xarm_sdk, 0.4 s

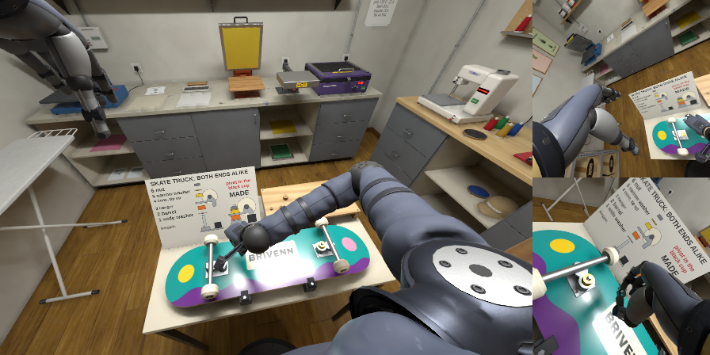R 441 -89 992, 0 0 -100, 97 22 0, 5, tips 18 32 107, 18 60 108, 7 44 65, -10 43 57, -22 41 52. L 468 48 1504, 0 0 -100, -100 0 0, 96, tips 15 12 123, 21 -106 124, 4 -106 125, -13 -107 122, -28 -104 102. Base. Camera 123 -38 1629, 64 -33 -70, -46 -89 0
right.set_servo_cartesian([441.3, -88.6, 992.0, 180.0, -0.1, 102.9])
right.set_gripper_position(46)
right.move_thumb(17.8, 32.0, 106.6)
right.move_index(18.0, 59.8, 108.2)
right.move_middle(6.7, 44.4, 64.6)
right.move_ring(-10.5, 42.6, 57.1)
right.move_little(-21.7, 41.0, 51.9)
left.set_servo_cartesian([468.4, 48.4, 1503.8, 179.9, 0.0, -89.9])
left.set_gripper_position(850)
left.move_thumb(15.1, 12.0, 123.1)
left.move_index(21.1, -105.6, 124.2)
left.move_middle(4.0, -106.2, 125.3)
left.move_ring(-12.5, -106.9, 121.5)
left.move_little(-28.1, -104.4, 102.2)
base.move(0.0, 0.0, 0.0)

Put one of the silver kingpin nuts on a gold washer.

right.set_servo_cartesian([435.0, -26.1, 996.5, 179.9, -0.1, 102.9])
right.set_gripper_position(0)
right.move_thumb(17.7, 34.4, 105.1)
right.move_index(18.6, 54.9, 106.0)
right.move_middle(6.7, 43.9, 64.9)
right.move_ring(-10.2, 42.0, 57.2)
right.move_little(-21.3, 40.8, 52.5)
left.set_servo_cartesian([468.1, 48.4, 1504.1, 179.9, -0.1, -89.9])
base.move(-0.1, 0.0, 0.0)
